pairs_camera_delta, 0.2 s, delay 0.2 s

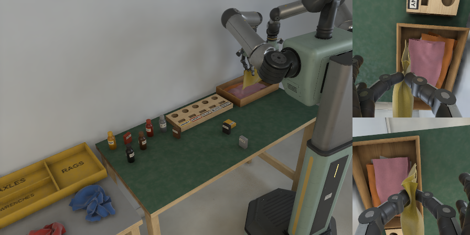R 587 -351 1975, 5 82 56, 56 44 -70, 0, tips 0 -10 146, 23 77 145, 0 7 148, -23 78 145. L 427 -301 1899, 5 82 57, -56 -45 69, 0, tips 0 -1 143, 23 -78 145, 0 -19 146, -23 -78 145. Base. Camera 1083, -6 -82 -57

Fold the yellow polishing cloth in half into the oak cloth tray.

R: position x=-4 y=-3 z=+8 rotation rx=+0.7 ry=-0.3 rz=+0.4 thumb thumb_x=+0 thumb_y=+12 thumb_z=-5 index index_x=+0 index_y=+0 index_z=+0 middle middle_x=+0 middle_y=-17 middle_z=-9 ring ring_x=+0 ring_y=+0 ring_z=+0 | L: position x=-5 y=-3 z=+8 rotation rx=+0.5 ry=-0.3 rz=+0.4 thumb thumb_x=+0 thumb_y=-5 thumb_z=-2 index index_x=+0 index_y=+0 index_z=+0 middle middle_x=+0 middle_y=+10 middle_z=-3 ring ring_x=+0 ring_y=+0 ring_z=+0 | base forward=+0 left=+0 turn_left=+0.0
